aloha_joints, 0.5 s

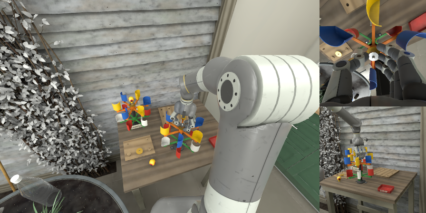R joints 4 12 4 114 -18 62 92, 520 2 240, 0 0 -100, -30 -95 0, 23, tips 0 -22 175, 30 19 177, 0 25 178, -30 19 176. Torso joints 786. Base. Camera 23 154 842, 74 -3 -68, -4 -100 0
[0.065, 0.218, 0.076, 1.997, -0.313, 1.086, 1.608, 0.15, 0.000, -0.022, 0.175, 0.030, 0.019, 0.177, 0.000, 0.025, 0.178, -0.030, 0.019, 0.176, 0.786, 0.000, 0.000, 0.000]

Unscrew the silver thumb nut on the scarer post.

[0.160, 0.219, 0.185, 1.997, -0.349, 1.090, 0.663, 0.06, 0.000, -0.012, 0.171, 0.030, 0.015, 0.175, 0.000, 0.013, 0.175, -0.030, 0.016, 0.176, 0.786, 0.000, 0.000, 0.000]
